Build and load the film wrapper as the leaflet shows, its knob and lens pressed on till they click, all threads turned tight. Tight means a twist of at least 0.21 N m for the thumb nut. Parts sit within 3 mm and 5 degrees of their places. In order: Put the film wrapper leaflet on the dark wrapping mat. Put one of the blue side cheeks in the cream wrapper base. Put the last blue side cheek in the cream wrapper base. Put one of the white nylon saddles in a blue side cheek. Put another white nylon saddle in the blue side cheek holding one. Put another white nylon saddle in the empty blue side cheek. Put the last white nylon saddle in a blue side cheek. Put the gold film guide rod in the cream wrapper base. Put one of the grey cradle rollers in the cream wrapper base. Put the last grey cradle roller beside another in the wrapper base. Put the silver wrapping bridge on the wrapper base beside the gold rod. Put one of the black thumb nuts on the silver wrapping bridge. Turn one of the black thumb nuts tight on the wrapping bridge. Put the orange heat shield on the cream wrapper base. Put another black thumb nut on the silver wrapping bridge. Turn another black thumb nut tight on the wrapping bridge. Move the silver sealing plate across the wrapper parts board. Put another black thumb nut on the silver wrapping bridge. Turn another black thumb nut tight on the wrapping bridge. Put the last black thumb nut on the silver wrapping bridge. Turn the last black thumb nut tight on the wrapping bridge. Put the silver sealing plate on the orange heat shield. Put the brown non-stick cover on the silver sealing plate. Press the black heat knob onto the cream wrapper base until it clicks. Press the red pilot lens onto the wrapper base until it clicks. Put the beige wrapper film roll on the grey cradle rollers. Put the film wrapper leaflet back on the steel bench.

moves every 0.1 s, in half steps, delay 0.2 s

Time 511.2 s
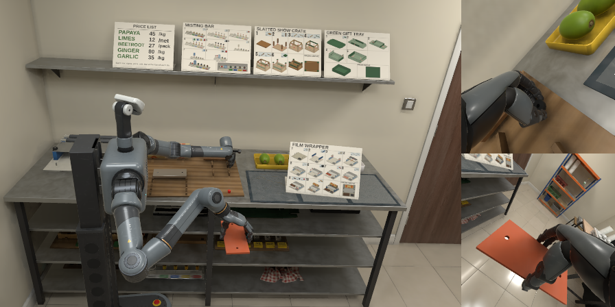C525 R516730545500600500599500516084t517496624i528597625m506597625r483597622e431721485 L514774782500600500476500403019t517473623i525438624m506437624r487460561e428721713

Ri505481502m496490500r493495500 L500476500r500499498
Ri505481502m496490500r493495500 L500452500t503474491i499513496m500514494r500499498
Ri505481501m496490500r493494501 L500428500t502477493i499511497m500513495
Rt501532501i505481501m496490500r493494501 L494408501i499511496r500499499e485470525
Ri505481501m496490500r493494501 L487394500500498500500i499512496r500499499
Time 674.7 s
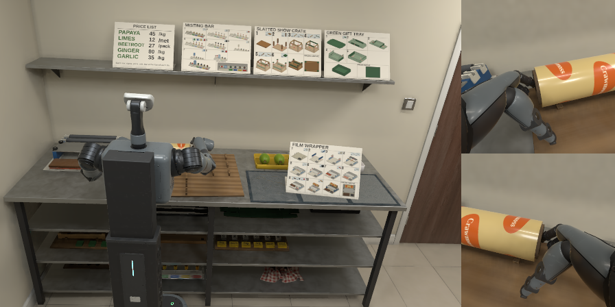C525 R445769799449585511499486599069t517487622i529601625m506544575r487540567e477724680 L372768790549585520521511403071t517513622i529395624m506456575r487460567e331735669

hold
R500500500
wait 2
R496492500 L504492500
R494484498 L506484500
R496480498 L504480500
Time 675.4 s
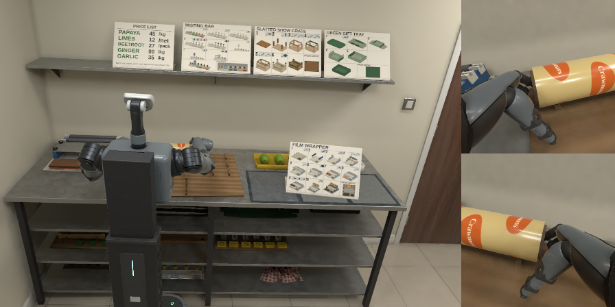C525 R443769799449585511498486599069t517487622i529601625m506544575r487540567e477724680 L373769791549585520521511403071t517513622i529395624m506456575r487460567e331735669

R498476500i500505498 L502478500
R498476500i501506498 L504474500
R498476498502500500500i501508497 L504476498i500498499
L504482498
Ri501506498
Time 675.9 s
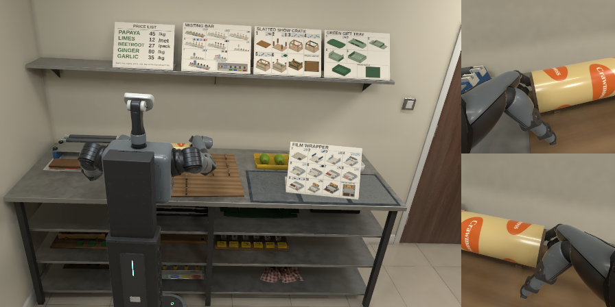C525 R443766799449585511499487599069t517487622i529601625m506544575r487540567e478724680 L373765791549585520521510403070t517513622i529396624m506456575r487460567e331735670

Ri500506498 Li501496498
R496492498 Li501495498
Li501494498
Li501493497
Ri500501500 L504492498502502502500
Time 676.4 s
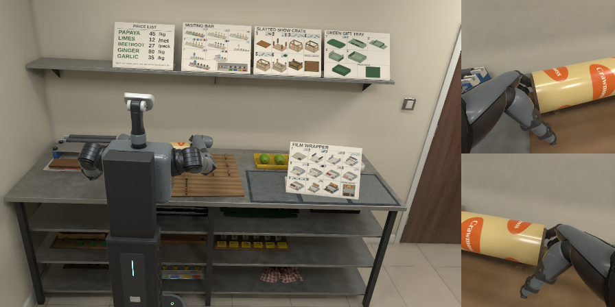C525 R443764799448585511499487599072t517487622i529608623m506544575r487540567e478724680 L373764791549585520521510403070t517513622i529398625m506456575r487460567e331735670

Ri500499500 L504492498i501495498
hold
hold
Ri500501500
Ri500500501 Li500498499
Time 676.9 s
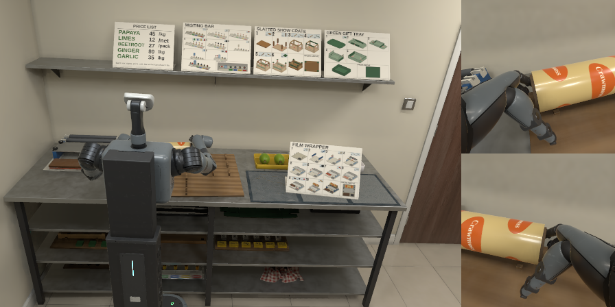C525 R443764799448585511499487599072t517487622i529606623m506544575r487540567e478724680 L373764791549585520521510403072t517513622i529394623m506456575r487460567e331734670

hold
Li500499499
hold
hold
hold
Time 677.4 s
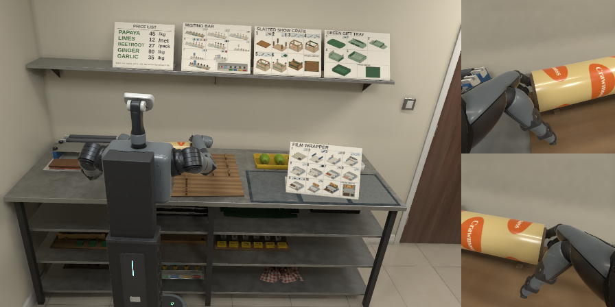C525 R443764799448585511499487599071t517487622i529605624m506544575r487540567e478724680 L373764791549585520521510403071t517513622i529395624m506456575r487460567e331734670

hold
hold
hold
Li501494498
Ri500500499 L504490498
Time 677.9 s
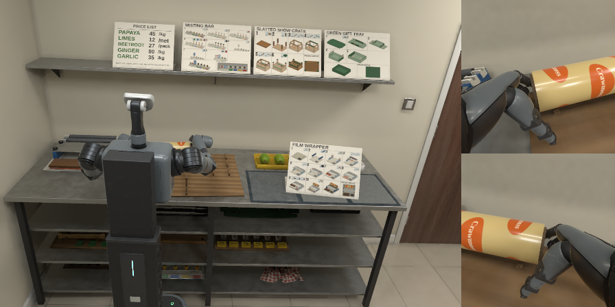C525 R443764799448585511499487599071t517487622i529605624m506544575r487540567e478724680 L373764791549585520521510403071t517513622i529396624m506456575r487460567e331734670

R498480498i500499500 L504480498
R498466498i500499500 L504466498
R498450498i500498501 L504450498e488486508
R498436498i500497501 L504438498i500500499e486482510
R498424498i499496501 L504426498i500501500e488480512
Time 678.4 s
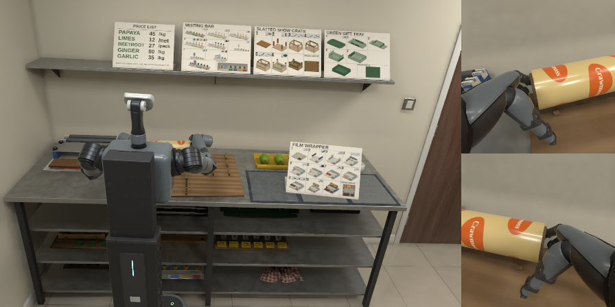C525 R443762799448585511499487599070t517487622i529604624m506544575r487540567e479724680 L373761791549585520521510403073t517513622i529392623m506456575r487460567e330734670

R496418496i500497501 L504418496
R494420482i500497501 L500420484i500498499
R489428464502500500500 L495428468502504502500
R485452442502502500500e539528467 L491450448
R480472424502502500500 L486474434502506500500i501495497
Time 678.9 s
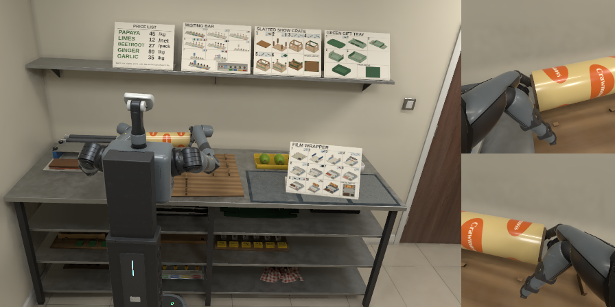C525 R443745798448585511500487599067t517487622i528598625m506544575r487540567e483722680 L373744790549585520521510403070t517513622i529397624m506456575r487460567e327730672

R478488415502502498500 L484488426502508500500i501494497
R476490417502504498500 L484492426
R476492417 L484494426500506502500i501493497
R478494417502502500500 L484494426500508502500
R478494415502502500500i500501499 L484492426500508500500i501493496
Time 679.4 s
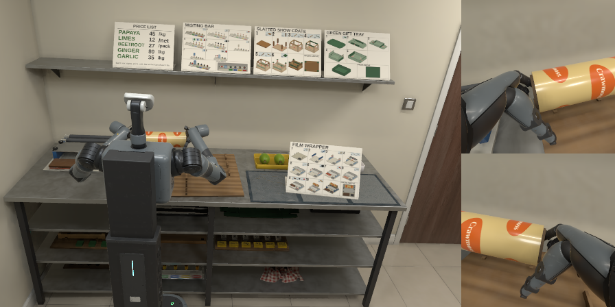C525 R438739779449585513504487599066t517487622i528596626m506544575r487540567e492733668 L368739774550585519518511402071t517513622i529396624m506456575r487460567e317734661

R476494415502502500500i500502499 L484492426500508500500i501493496
R476492417502502500500 L484494426e463502443
R478494419500502498500 L484494430502506502500i501494497
R480494428500502498500i500501500 L486494438502506502500i501494497
R483494442i500500501 L491494448500506500500
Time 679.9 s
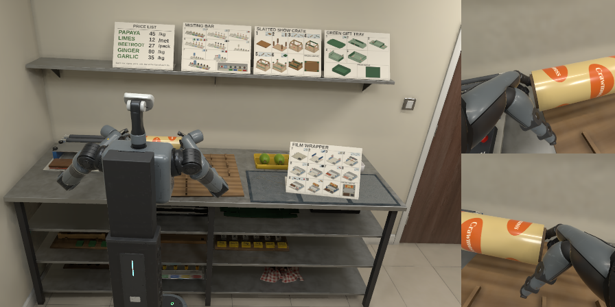C525 R432739757449585516508486599067t517487622i528597625m506544575r487540567e495742654 L363739755551585516514510402072t517513622i529393623m506456575r487460567e307738646

R487494458i500499500 L495494462
R489496470i500498500 L497494476502504502500
R492496484i500499500 L500496486502504502500
R496496492i500502500 Li501496497
L504494498
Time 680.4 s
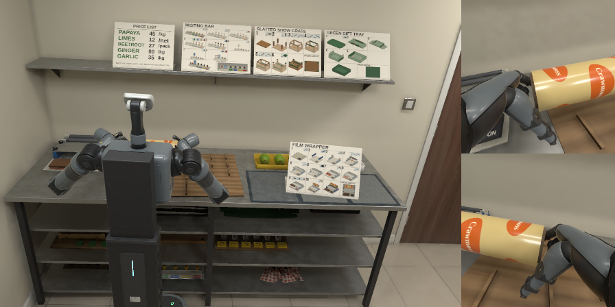C525 R429739744450585516510487599066t517487622i528595626m506544575r487540567e496746646 L359739743551585515512511401073t517513622i529392623m506456575r487460567e303738635

R496494496502500498500
R496494498i500501499
Li501496498
Ri500502499
hold
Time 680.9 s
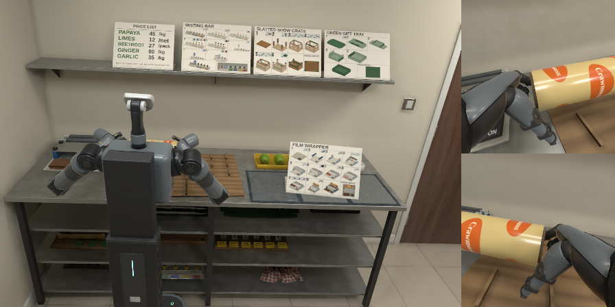C525 R429739743450585517511487599066t517487622i528596626m506544575r487540567e496747645 L359739743551585515511510401073t517513622i529392623m506456575r487460567e302738635

Le510510504
Ri500501500 Le530526505
Ri500499500 Le546536505
L506494498e552538507
Le554536509
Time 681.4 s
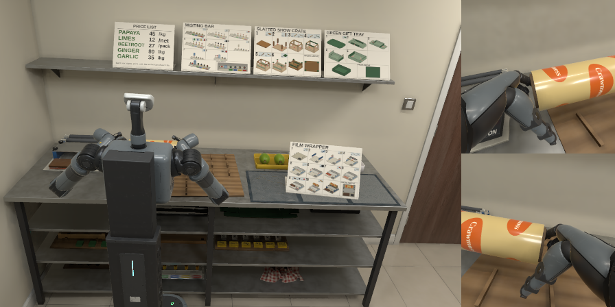C525 R429739743450585516511487599067t517487622i528598625m506544575r487540567e496747646 L359739743551585515511510401072t517513622i529393623m506456575r487460567e305741635

Ri500499500 Le540526507
Ri500499501
Ri500499501
R496494496
hold
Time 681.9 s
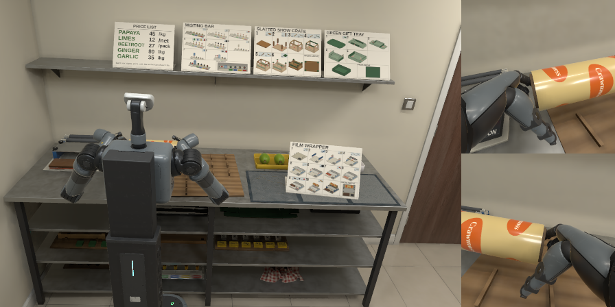C525 R429739743450585517511487599066t517487622i528595626m506544575r487540567e496747646 L359739743551585515511510401072t517513622i529393623m506456575r487460567e316748636

Li501496498
Ri500502499
hold
Ri500503499
hold
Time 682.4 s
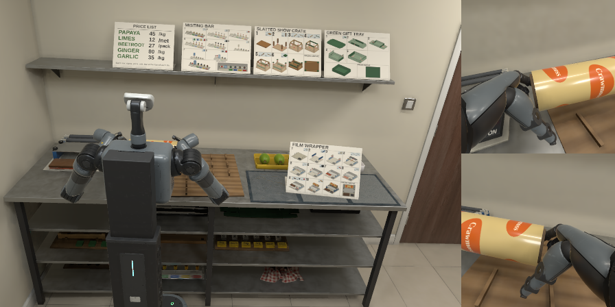C525 R429739743450585517511487599065t517487622i528594626m506544575r487540567e496747645 L359739743551585515511510401072t517513622i529393623m506456575r487460567e316748636

hold
hold
hold
hold
hold
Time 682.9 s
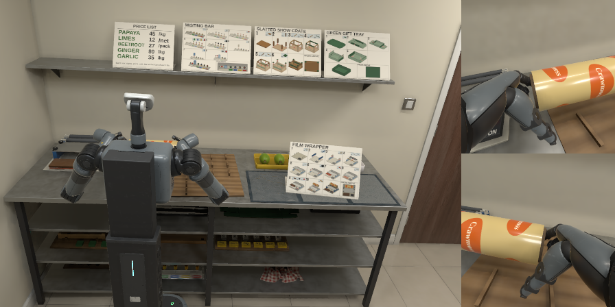C525 R429739743450585517511487599066t517487622i528596626m506544575r487540567e496747645 L359739743551585515511510401072t517513622i529393623m506456575r487460567e316748636

Li501495497
hold
Ri500499500
hold
hold
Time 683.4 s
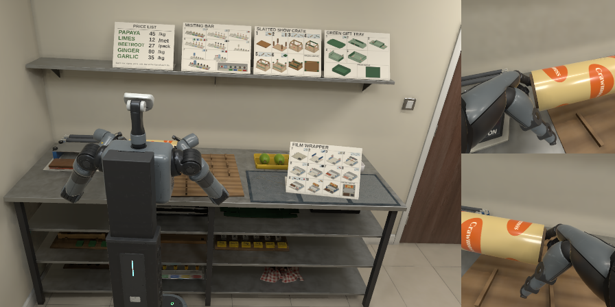C525 R429739743450585517511487599066t517487622i528597626m506544575r487540567e496747645 L359739743551585515511510401072t517513622i529393623m506456575r487460567e316748636

hold
hold
R500496512 L508494512
R503496528 L511494528
R507494544 L515496546
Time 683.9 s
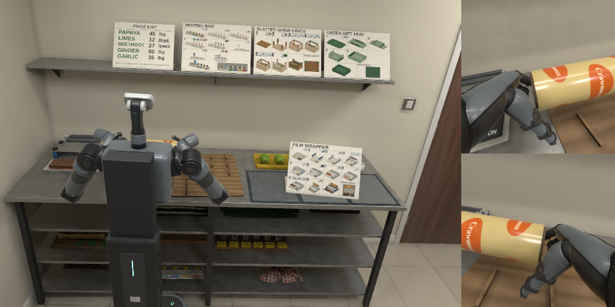C525 R429739743450585517511487599066t517487622i528595626m506544575r487540567e496747645 L359739743551585515511510401072t517513622i529393623m506456575r487460567e316748636

R509494558502498500500 L517496558
R512494568i500500501 L520494570
R514494574 L522494575
R516494576i500499500 L524494577
R514494574i500500499 L524494573
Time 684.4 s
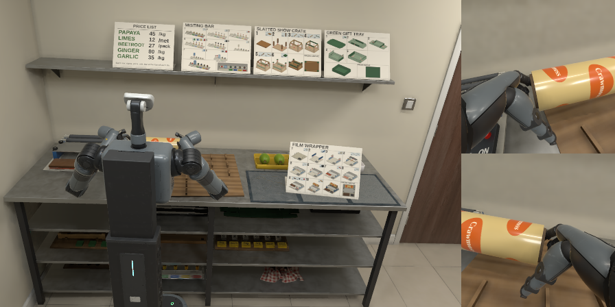C525 R432739756450585516510488599066t517487622i528595626m506544575r487540567e494743653 L362739756551585514511510401072t517513622i529393623m506456575r487460567e319745648

R512492566i500502499 L520492566
R509490554i500505499 L517492554
R505492538 L513492538
R503492522 L511492522
R500492508 L508492510
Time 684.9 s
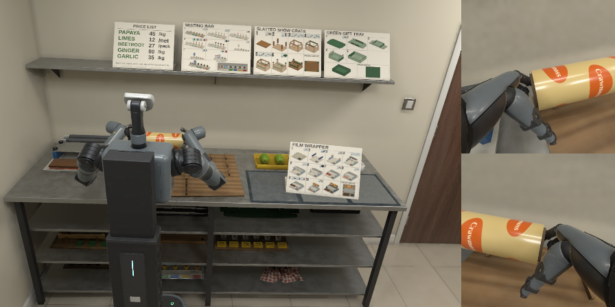C525 R436739775450585516510488599066t517487622i528596626m506544575r487540567e491736665 L366739775551585514511509401072t517513622i529393623m506456575r487460567e325738663

R498490502
hold
hold
hold
hold
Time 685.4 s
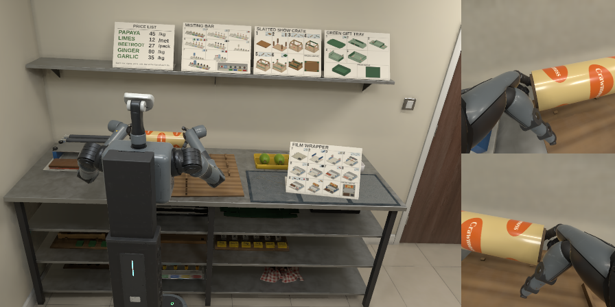C525 R437739779450585516511487599067t517487622i528598626m506544575r487540567e490734667 L367739778551585514511510401072t517513622i529393623m506456575r487460567e326737665

B500500499
Ri500501499 B500500497
B500500494
B500500491
B500500488
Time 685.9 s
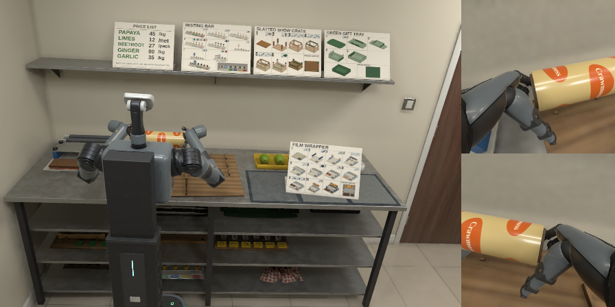C525 R438739779450585517511487599067t517487622i528597626m506544575r487540567e490734667 L368739778551585514511510401072t517513622i529393623m506456575r487460567e327737665

Ri500501500 B500500486
Ri500499501 B500500485
B500500484
R496492496i500498501 B500500484
B500500483
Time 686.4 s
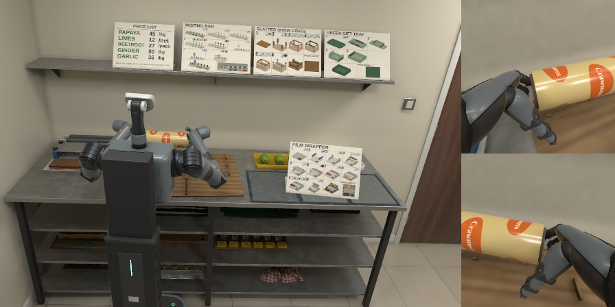C525 R446739777451585519515487598067t517487622i528598625m506544575r487540567e493734663 L376739780552585512506510401072t517513622i529393623m506456575r487460567e330737669

B500500483
Ri500501499 B500500484
Ri500502499 B500500485
Ri500503499 B500500487
B500500488
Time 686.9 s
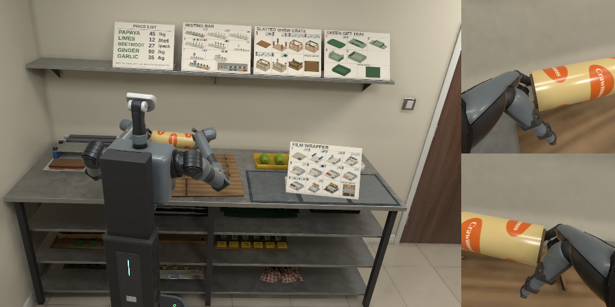C525 R457739775452585522521487597066t517487622i528595626m506544575r487540567e497734658 L387739782552585509500510401072t517513622i529393623m506456575r487460567e334737674

B500500491
B500500493
B500500495
hold
Ri500500499 B500500498
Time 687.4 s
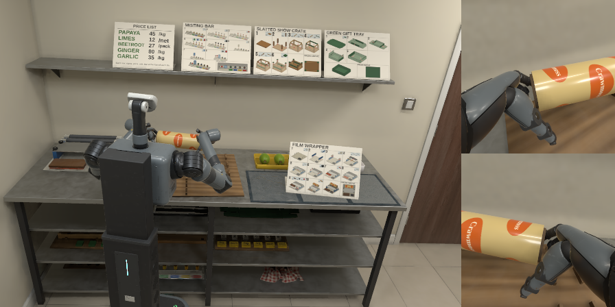C525 R464739772453585524525487596067t517487622i528597626m506544575r487540567e499734654 L395739782553585507496510401072t517513622i529393623m506456575r487460567e337737677

Ri500499500 B500500497
B500500494
Ri500499501 B500500491
B500500489
B500500487
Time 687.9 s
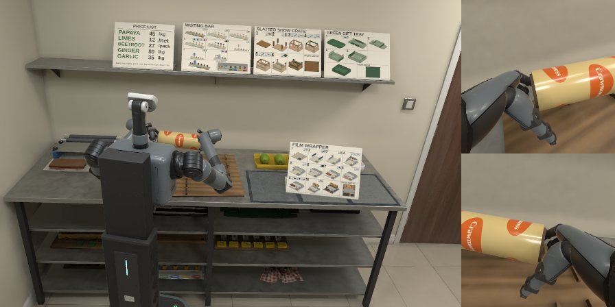C525 R466739772453585524526487596066t517487622i528596626m506544575r487540567e500734653 L397739783553585506495510401072t517513622i529393623m506456575r487460567e338737678

B500500485
Ri500501499 B500500484
Ri500502499 B500500484
Ri500503499 B500500483
B500500483
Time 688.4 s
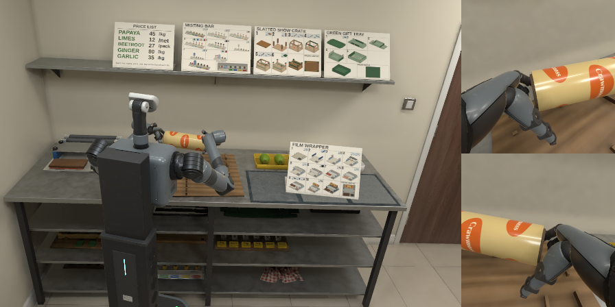C525 R475739768455585527531487594065t517487622i528594626m506544575r487540567e503734648 L406739783553585503490510401072t517513622i529393623m506456575r487460567e343737681

B500500484
Ri500501500 B500500486
Li501496498 B500500487
Ri500499500 B500500488
B500500490
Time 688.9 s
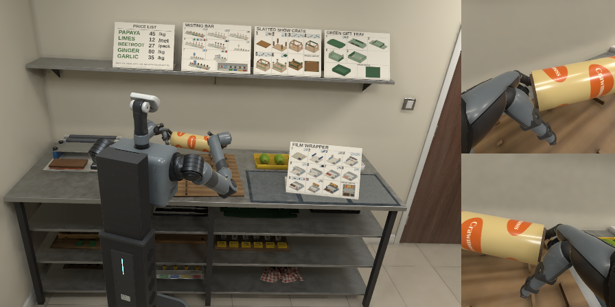C525 R485739764456585529537487592066t517487622i528597626m506544575r487540567e506734642 L418739783553585500484510402072t517513622i529393623m506456575r487460567e348737685

B500500493
B500500496
hold
B500500499
Ri500500501 B500500497
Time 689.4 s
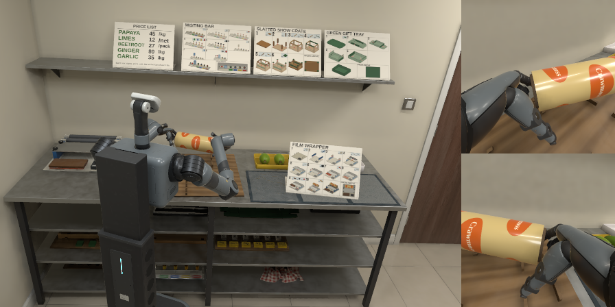C525 R491739761457585531540487591066t517487622i528595626m506544575r487540567e507734639 L424739782553585498481510402072t517513622i529393623m506456575r487460567e351737687

Li501495497 B500500493
Ri500499500 B500500490
Ri500500499 B500500488
Ri500502499 B500500486
Ri500504499 B500500485
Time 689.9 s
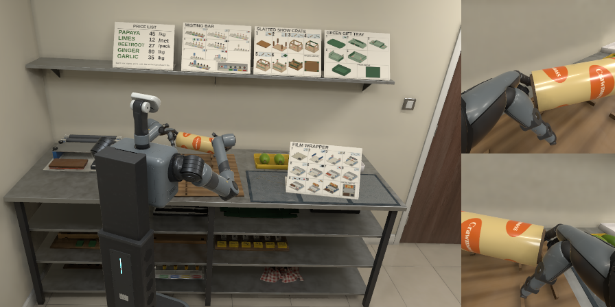C525 R493739760458585532542487590065t517487622i528594627m506544575r487540567e508734637 L427739782553585497479510403072t517513622i529393623m506456575r487460567e352737688

B500500484
B500500484
B500500483
B500500483
B500500484
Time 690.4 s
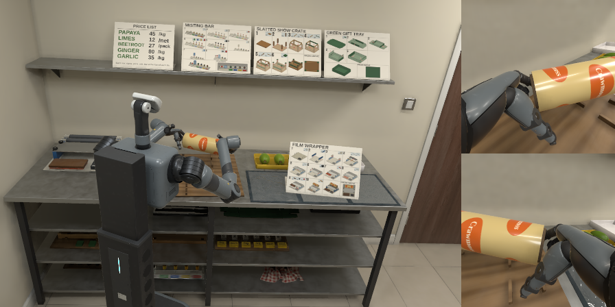C525 R503739755460585534547487588066t517487622i528596626m506544575r487540567e510734631 L437739781553585494473510404072t517513622i529393623m506456575r487460567e357737691

B500500486
B500500488
Ri500500501 B500500490
Li501495497 B500500493
Ri500499500 B500500495
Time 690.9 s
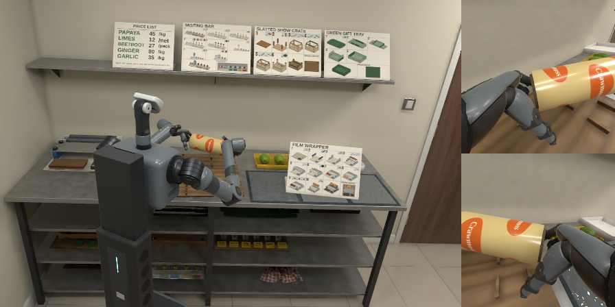C525 R512739749462585536552487585066t517487622i528596626m506544575r487540567e512734625 L448739778552585491468510406072t517513622i529393623m506456575r487460567e363737693

Ri500500499
Ri500503499 B500500498
B500500497
Ri500503499 B500500495
B500500492
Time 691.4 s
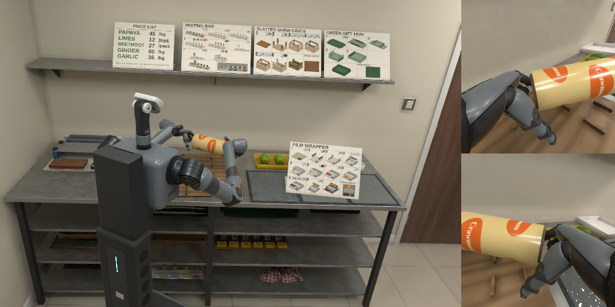C525 R514739747462585537553487584066t517487622i528596626m506544575r487540567e512734624 L451739778552585490466510406072t517513622i529393623m506456575r487460567e364737694

Ri500502499 B500500489
B500500486
Ri500501500 B500500485
Ri500499500 B500500484
B500500484
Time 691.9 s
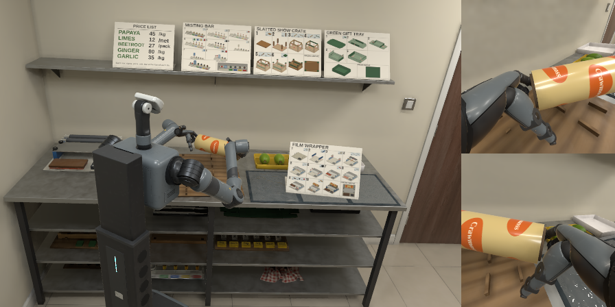C525 R519739744464585538556487582067t517487622i528598625m506544575r487540567e513734620 L457739776552585489463510408072t517513622i529393623m506456575r487460567e368737696

Ri500499500 B500500484
Ri500499500 B500500484
Ri500499501 B500500484
Ri500498501 B500500484
Li501496497 B500500486
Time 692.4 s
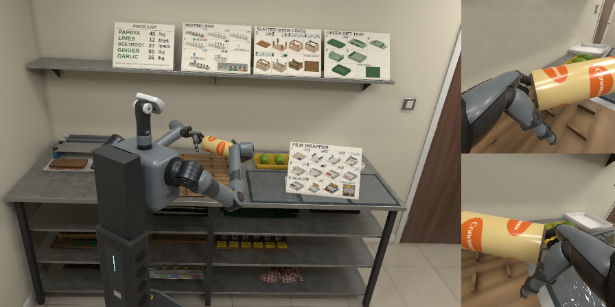C525 R528739737466585540561487579066t517487622i528596625m506544575r487540567e514734614 L468739773551585486458510410072t517513622i529393623m506456575r487460567e374737698

B500500488
Ri500501500 B500500491
B500500493
Ri500502499 B500500495
Ri500502499
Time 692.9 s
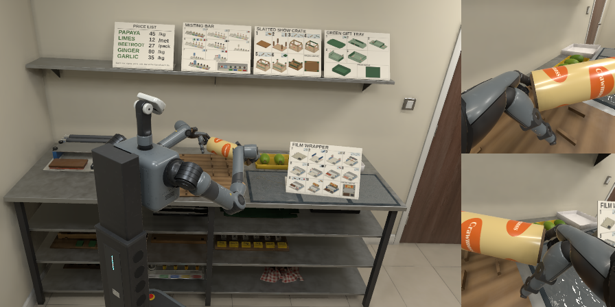C525 R534739730468585542565487575065t517487622i528594626m506544575r487540567e515734608 L476739770550585483453510412072t517513622i529393623m506456575r487460567e379737699

Ri500503499 B500500498
B500500497
B500500495
B500500492
B500500489
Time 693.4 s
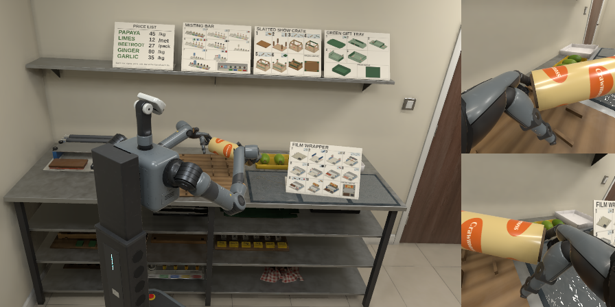C525 R536739729469585542565487575066t517487622i528597626m506544575r487540567e515734607 L478739769550585482452510413072t517513622i529393623m506456575r487460567e380737700

B500500486
B500500485
Ri500501500 B500500484
Ri500499500 B500500484
Ri500499500 B500500484
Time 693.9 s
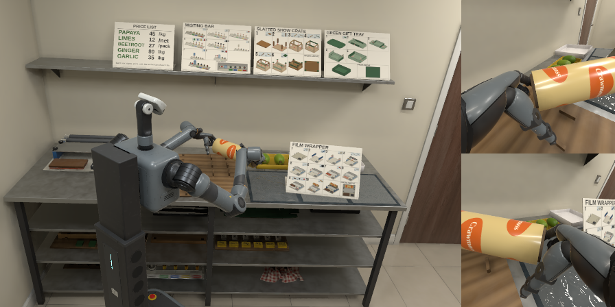C525 R542739723470585543569487572067t517487622i528597626m506544575r487540567e515734603 L486739766549585480449510415072t517513622i529393623m506456575r487460567e384737701

B500500484
Ri500501500 B500500484
Li501496498 B500500484
B500500485
B500500487
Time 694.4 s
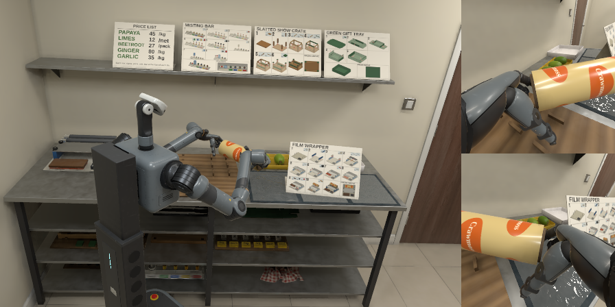C525 R549739715473585545573487567066t517487622i528595626m506544575r487540567e515734596 L496739761548585477443510418072t517513622i529393623m506456575r487460567e391737702

B500500490
B500500492
B500500495
B500500497
hold
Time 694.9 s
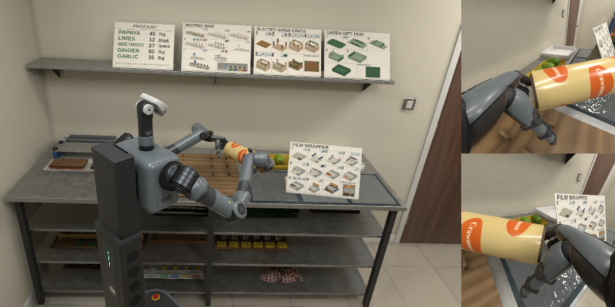C525 R554739708475585547576487564066t517487622i528596626m506544575r487540567e515734591 L503739756547585475440510421072t517513622i529393623m506456575r487460567e395737703

Li501495497 B500500498
Ri500501500 B500500495
B500500492
B500500489
Ri500501499 B500500487
